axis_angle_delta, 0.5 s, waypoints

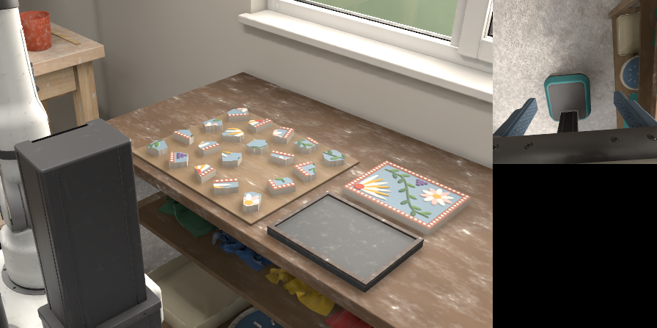R 451 -106 300, 0 0 -100, 0 -100 0, 110. Base. Camera -848 289 873, 66 -56 -51, -65 -76 1

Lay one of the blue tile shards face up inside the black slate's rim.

position: 0.1 -0.1 0.0
base: 2.0 0.0 -4.9
